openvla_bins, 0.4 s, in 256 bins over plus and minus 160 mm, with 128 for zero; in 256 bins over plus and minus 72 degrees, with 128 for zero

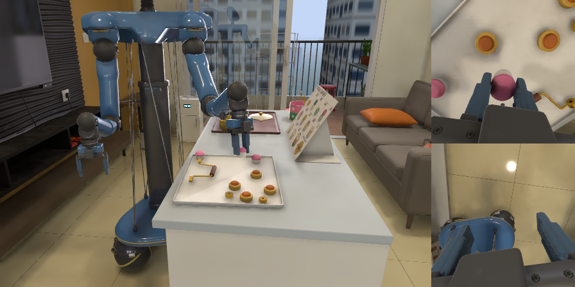R -521 123 1373, 2 96 29, -98 7 -17, 94. L 97 27 1213, 7 98 17, -83 15 -53, 35. Base. Camera 1361, -1 -94 -34

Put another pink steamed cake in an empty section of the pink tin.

128 128 128 128 128 128 255 130 120 129 126 129 127 89 128 128 128
